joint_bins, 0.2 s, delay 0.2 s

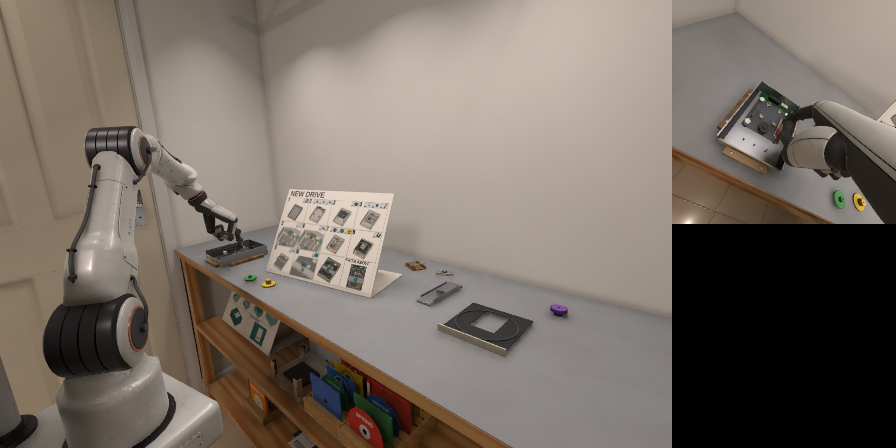R joints -43 30 77 -48 70 54, 615 414 69, -12 6 -99, 94 -31 -13, 0, tips 47 111 134, 41 156 172, 8 57 91, -14 53 83, -31 53 78. Torso joints 355. Base. Camera -138 -609 419, 81 54 -23, 54 -84 -7

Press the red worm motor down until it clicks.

128 129 130 128 125 130 0 128 128 128 128 128 128 128 128 128 128 128 128 128 128 128 128 128 128 128
